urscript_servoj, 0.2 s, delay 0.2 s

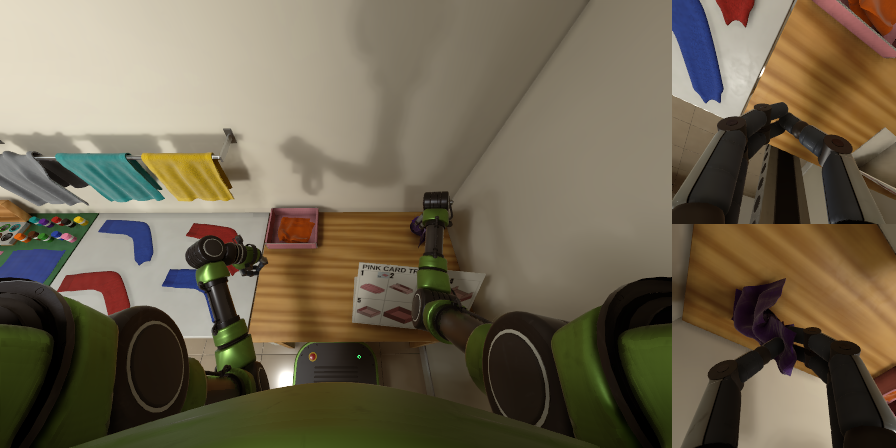R joints 13 16 83 -23 -65 -134, 620 -370 178, 10 7 -99, -60 80 0, 1, tips 0 -8 142, 12 10 145, -12 11 145. L joints 24 -11 122 41 -103 103, 396 282 222, 5 2 -100, 42 -91 0, 0, tips 0 4 144, 12 -4 146, -12 -4 146. Torso joints 769. Base. Head 0 57. Camera 103 0 981, 54 0 -84, 0 -100 0
servoj([0.2241, 0.2850, 1.4511, -0.3933, -1.1374, -2.3400]) # right
rq_move(253) # right
set_thumb([0.000, -0.008, 0.142]) # right
set_index([0.012, 0.010, 0.145]) # right
set_middle([-0.012, 0.011, 0.145]) # right
servoj([0.4124, -0.1898, 2.1350, 0.7185, -1.8023, 1.7947]) # left
rq_move(255) # left
set_thumb([0.000, 0.004, 0.144]) # left
set_index([0.012, -0.004, 0.146]) # left
set_middle([-0.012, -0.004, 0.146]) # left
set_torso([0.769])
set_base([0.000, 0.000, 0.0000])
set_head([-0.0008, 1.0017])

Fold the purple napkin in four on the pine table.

servoj([0.1243, 0.2295, 1.6998, -0.4377, -1.3303, -2.1507]) # right
rq_move(255) # right
set_thumb([0.000, 0.006, 0.135]) # right
set_index([0.012, -0.002, 0.140]) # right
set_middle([-0.012, -0.002, 0.141]) # right
set_thumb([0.000, 0.003, 0.144]) # left
set_index([0.012, -0.003, 0.146]) # left
set_base([0.000, 0.000, 0.0002])
